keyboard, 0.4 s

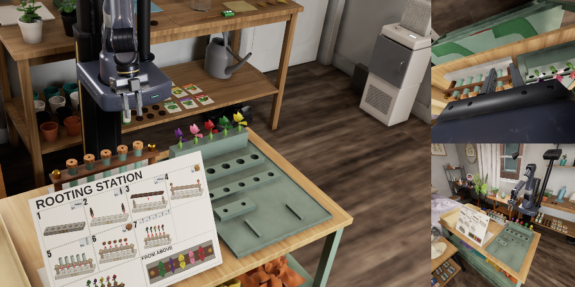R -184 867 1362, 15 95 -28, 84 3 54, 30. Base. Camera 1019, 5 58 82, 100 -8 0

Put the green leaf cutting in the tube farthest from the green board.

> d66 f9 w31 k12 e3 l8
